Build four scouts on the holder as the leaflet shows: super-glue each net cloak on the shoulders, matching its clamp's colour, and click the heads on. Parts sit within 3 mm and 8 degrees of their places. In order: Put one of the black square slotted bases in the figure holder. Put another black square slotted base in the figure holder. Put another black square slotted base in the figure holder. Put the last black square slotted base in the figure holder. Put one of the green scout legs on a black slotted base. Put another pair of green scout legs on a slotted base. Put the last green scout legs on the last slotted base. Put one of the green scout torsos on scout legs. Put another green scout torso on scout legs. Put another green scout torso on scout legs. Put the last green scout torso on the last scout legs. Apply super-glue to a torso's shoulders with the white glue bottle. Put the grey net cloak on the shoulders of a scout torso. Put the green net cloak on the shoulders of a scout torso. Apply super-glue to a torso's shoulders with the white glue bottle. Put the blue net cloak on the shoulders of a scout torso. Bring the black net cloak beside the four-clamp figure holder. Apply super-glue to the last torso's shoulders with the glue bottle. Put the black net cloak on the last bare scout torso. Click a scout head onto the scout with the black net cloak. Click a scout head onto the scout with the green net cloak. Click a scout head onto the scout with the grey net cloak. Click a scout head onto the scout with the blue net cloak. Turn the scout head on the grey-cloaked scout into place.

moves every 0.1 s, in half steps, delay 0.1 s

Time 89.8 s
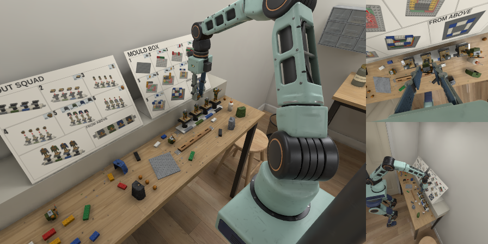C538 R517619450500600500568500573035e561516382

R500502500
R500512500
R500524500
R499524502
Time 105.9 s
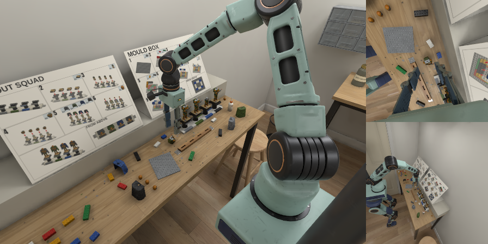C538 R487636410500600500432500574050e555517383

R500508500500498500500
hold
hold
R499512502500496500500
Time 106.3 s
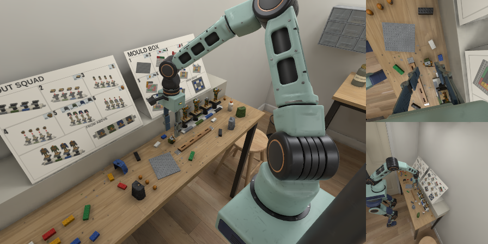C538 R487639410500600500428500569050e554519384

R496528502500492500500
R496542502
R499546502
R500540500
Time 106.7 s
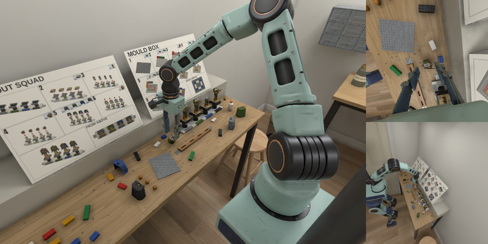C538 R487645410500600500426500567050e553522387

R500528500
R500516500
R500508500
hold
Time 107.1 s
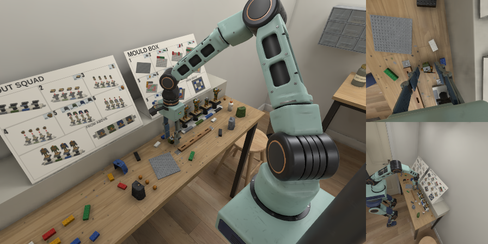C538 R487651410500600500426500567050e551525389

hold
R500500500500498500477
hold
hold
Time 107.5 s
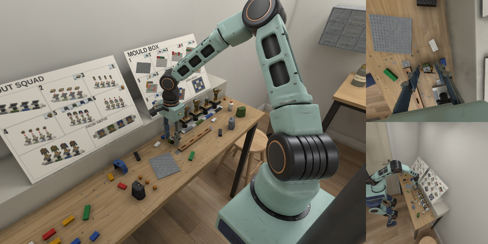C538 R487652410500600500425500566048e551525389

hold
hold
hold
R500490500
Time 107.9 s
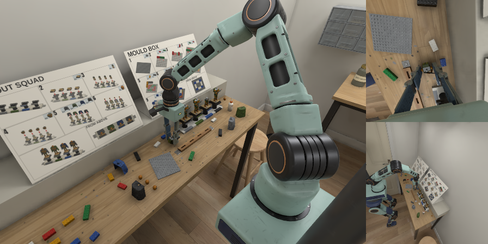C538 R487652410500600500425500566035e551525389

R504480501500502500500
R523474502500508500500
R544468504500518500500
R573462507500536500500
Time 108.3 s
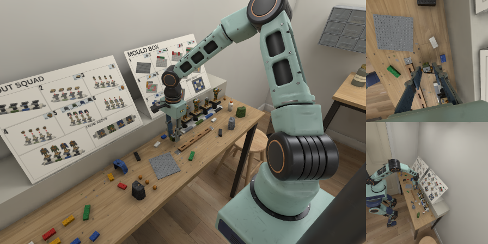C538 R490648410500600500428500569035e553522387

R598456513500554500500e562448453
R610454521498566499500e564452447
R608454531498568499500e553460449
R598454549498566499500
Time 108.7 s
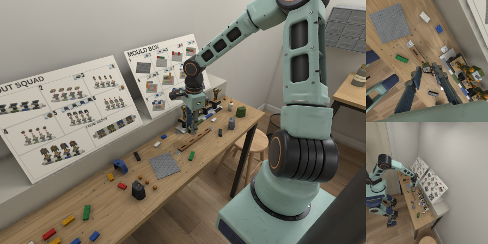C538 R511638414499600501463499593035e565512377

R585452567498566499500
R564452586498568499500
R547454601498568499500
R528460610498566499500
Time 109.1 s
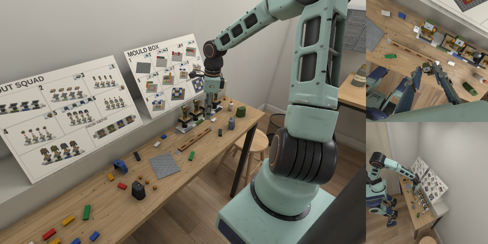C538 R528627430499600500513500599035e572508371

R513464614501566498500
R502468616501566498500
R495476609501560498500
R495488587503540500500
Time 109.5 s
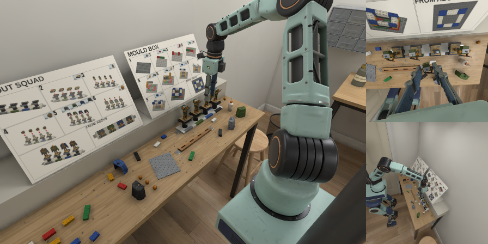C538 R531619454500600499559501581035e569515381

R496498558503518500500
R498502528e500520517
R499502509
hold
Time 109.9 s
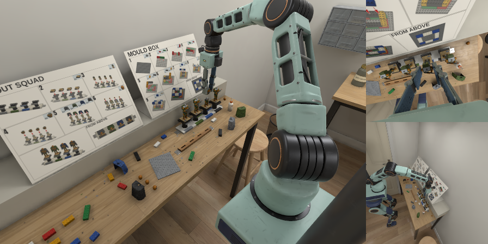C538 R530619465500600499569500572035e565524389

hold
hold
hold
R501512498
R503524500
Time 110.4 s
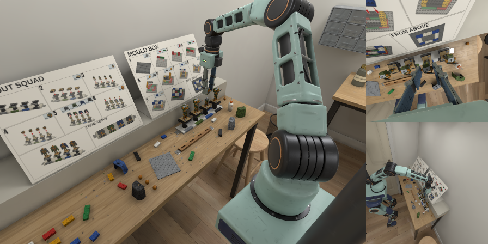C538 R530619465500600500569500572035e566524389

R503526500
R500520500
R500514500
R500512500
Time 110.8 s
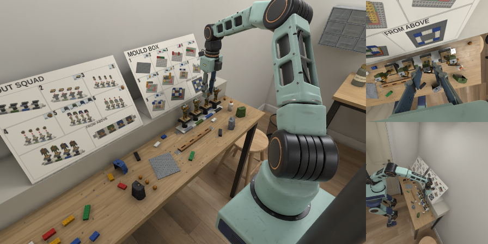C538 R530624465500600500569500572035e566525390

R500512500
R500514500
hold
hold
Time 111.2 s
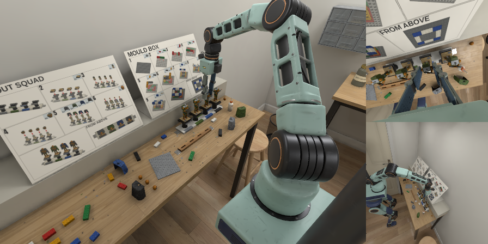C538 R530626465500600500569500572035e566526391

hold
R500504500500500500510
hold
hold
hold
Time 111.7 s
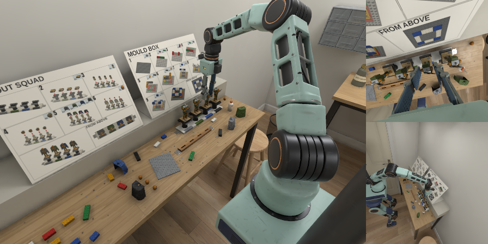C538 R530627465500600500569500572045e566526391

hold
hold
R500488500
R501476498
R500462500
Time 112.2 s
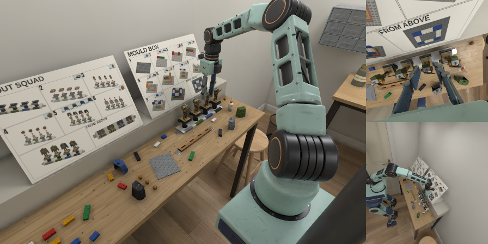C538 R530627465500600500569500572045e566525390

R504454501500504500500
R519466501504522505500
R535480505508544510500
R544492506507558515500
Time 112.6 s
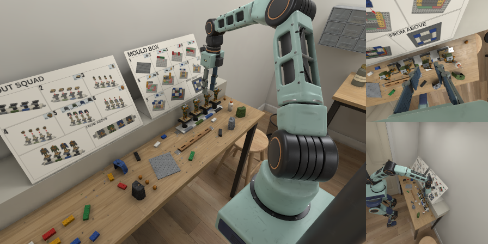C538 R532618465499600502574500567045e567521387

R541498507507564517500
R541502504506568519500
R541502504505568521500
R541504507501568523500e532486476
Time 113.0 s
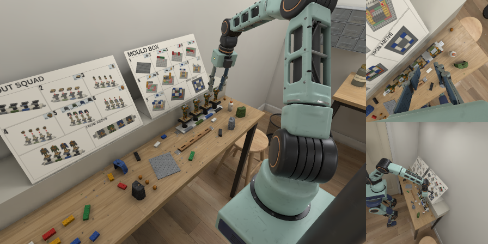C538 R541617466489599510596508526045e572515380

R541504507500568524500
R541504507499566526500
R540504506498566528500
R540508506497564529500
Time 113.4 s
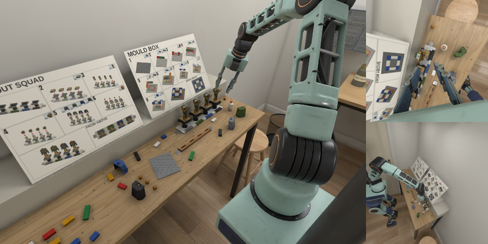C538 R550618467479596520594526477045e578513375

R540510506495564531500
R540510506494562533500
R538512505492560533500
R537518506489562536500
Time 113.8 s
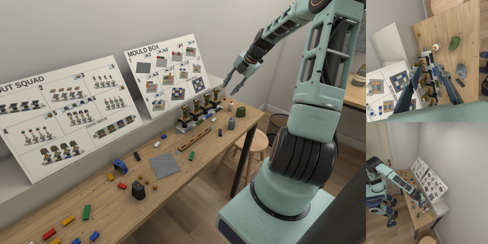C538 R559620468469590530564543436045e584512372

R535522505488560538500
R532526503487558540500e553520498
R528528505486556541500
R525530506483554542500
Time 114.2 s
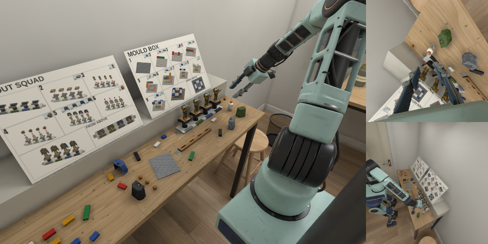C538 R566625469460583538515547413045e593514371

R521534505482552543500
R518536503482552543500
R515538503481550545500
R510540502478550548500
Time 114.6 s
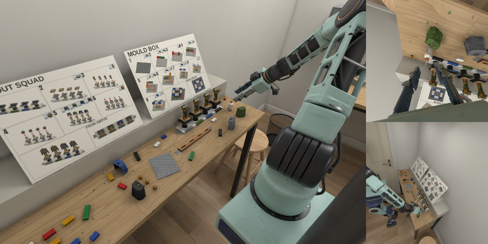C538 R571632470452574546465532412045e604521372

R508538503479544544500
R506536499484530533500
R503530500492516519500
R502518501
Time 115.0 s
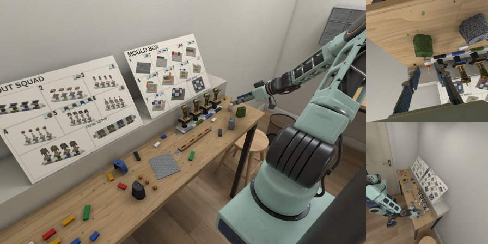C538 R573641470445565552433503426045e615531373

hold
R500500500500500500500
hold
R500504500
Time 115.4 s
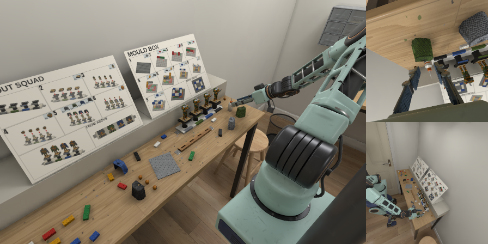C538 R573643470445564553431500428045e617533374

R493510500
R486518502
R479526512
R476528520e507532517
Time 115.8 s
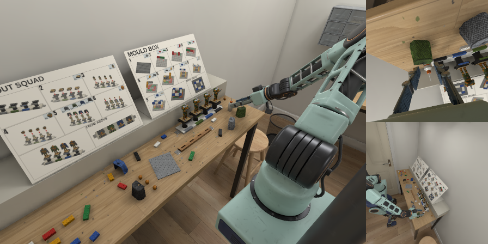C538 R571646471445564553431500428045e617535375

R477524518e506530516
R485518514e502520514
R490512510e499514512
R493508507e498508506
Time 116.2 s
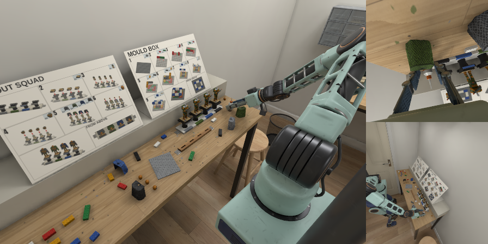C538 R567651474444564553431500428045e618541378

Re499504502
R499500502
hold
R500500500500502500478
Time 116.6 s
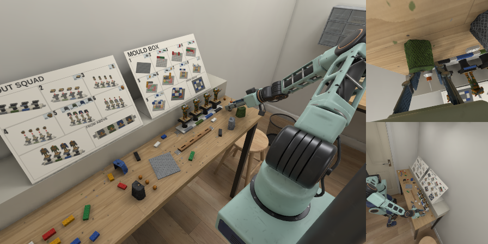C538 R566651475445564553431500428045e618542379

hold
hold
hold
R500500500500498500496
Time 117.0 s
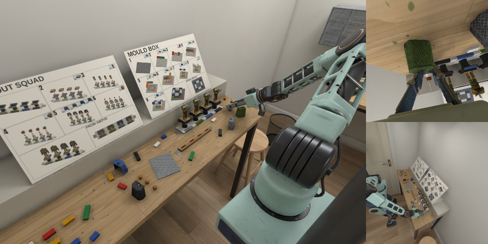C538 R566651475445564553430500428025e618542379

hold
R500500500500500500500
hold
hold
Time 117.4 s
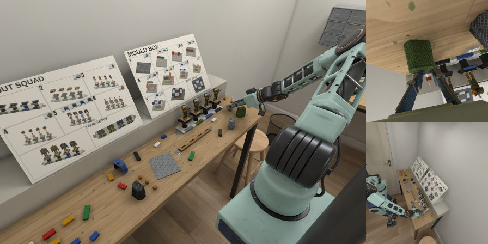C538 R566651475445564553431500428025e618542379

R500486500
R500470500501498498500
R498452499506490495500
R495438497514480490500
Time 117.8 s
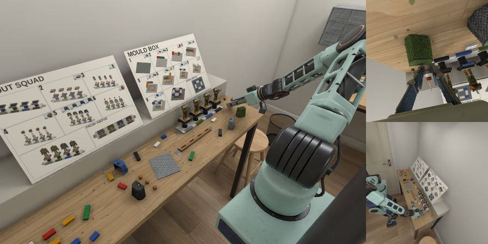C538 R566648475445564553431501428025e617540378

R495428497527464482500
R491422496539450476500
R487424494543446474500
R482428490544448475500
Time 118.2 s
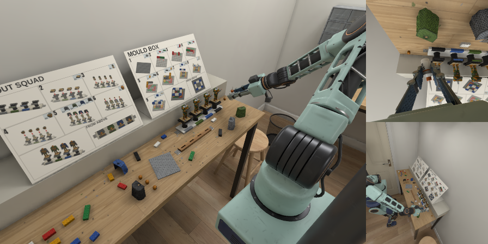C538 R565631474439562550457528414025e614532374

R470432487546448476500
R459442481548448477500
R445458474549448478500
R438474469551450479500
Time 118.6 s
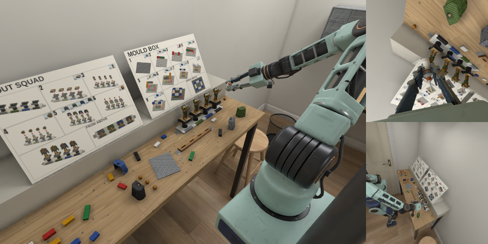C538 R557618471431557545500561421025e615527369

R432484468553450481500
R430490468553452481500
R431490466554454482500
R431490466554454482500e532536500
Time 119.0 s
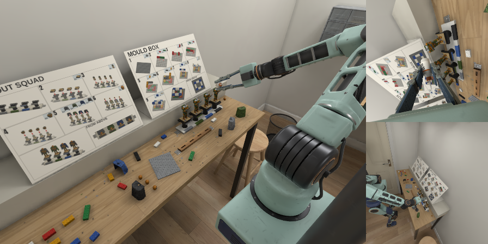C538 R544615465425553540531581451025e620530367

R432490468556454483500e531540505
R432490468556456486500e524540507
R431490466558458487500
R432490468560458488500
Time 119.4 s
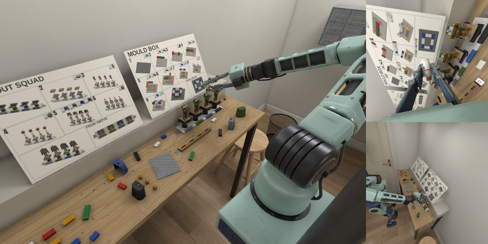C538 R527612457418547533552585508025e625538367

R431490466560458488500
R432490468558460490500
R431490466563462490500
R432490468563462493500
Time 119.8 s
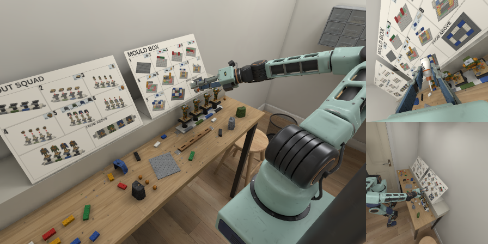C538 R514610451413542527550568553025e628547371

R431490466563464493500
R431494466563466493500
R432506468564468496500
R436518470558470497500
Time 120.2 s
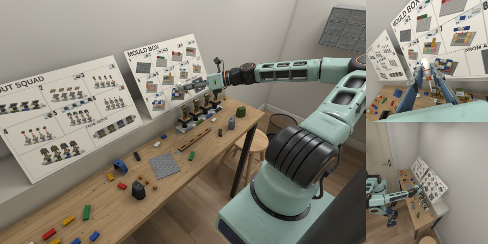C538 R497608443408535520530524592025e628558377

R456532479538480497500
R478538490518490498500
R493526495
R500508500502500501500
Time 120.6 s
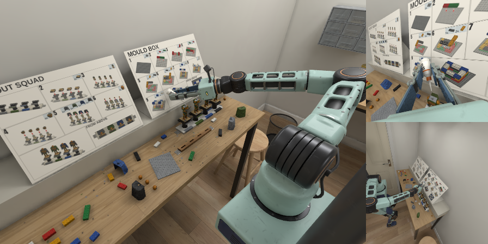C538 R489615439406531516517500599025e626570382

hold
hold
R496512495
R492522490
